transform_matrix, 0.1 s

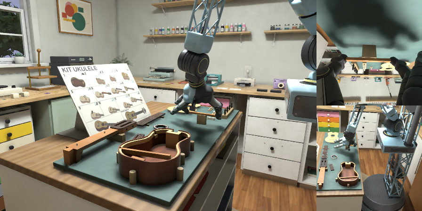R 468 -2 67, 4 -62 -79, 100 3 3, 116, tips 0 -72 176, 30 124 158, 0 67 178, -30 123 158. Base. Camera 197 908 307, 46 -86 -22, -88 -47 1
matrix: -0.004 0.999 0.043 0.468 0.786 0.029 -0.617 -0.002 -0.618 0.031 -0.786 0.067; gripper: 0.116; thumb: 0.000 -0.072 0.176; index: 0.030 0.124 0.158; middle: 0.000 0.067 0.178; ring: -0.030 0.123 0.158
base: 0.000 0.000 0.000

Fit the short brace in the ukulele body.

matrix: -0.003 0.999 0.044 0.468 0.831 0.027 -0.556 -0.003 -0.556 0.035 -0.830 0.080; gripper: 0.100; thumb: 0.000 -0.067 0.177; index: 0.030 0.115 0.165; middle: 0.000 0.059 0.179; ring: -0.030 0.116 0.164
